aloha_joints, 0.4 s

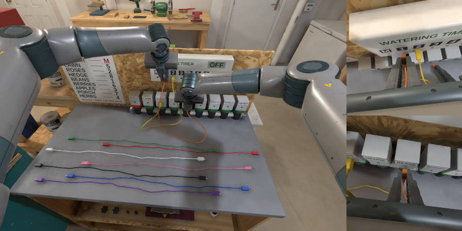R joints 91 14 -109 83 -118 63 -98, 774 -25 118, 50 0 -87, -1 -100 0, 12. L joints 100 22 -100 84 72 -71 66, 802 94 268, 50 0 -87, -1 -100 0, 12. Torso joints 802. Base. Head 4 44. Camera 140 6 671, 71 5 -70, 7 -100 0
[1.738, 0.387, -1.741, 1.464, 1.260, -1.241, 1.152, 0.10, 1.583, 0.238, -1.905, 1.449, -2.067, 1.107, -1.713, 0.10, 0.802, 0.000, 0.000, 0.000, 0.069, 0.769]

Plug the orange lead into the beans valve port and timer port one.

[1.724, 0.362, -1.734, 1.385, 1.268, -1.225, 1.100, 0.00, 1.573, 0.221, -1.900, 1.374, -2.045, 1.081, -1.770, 0.00, 0.802, 0.000, 0.000, 0.000, 0.068, 0.769]
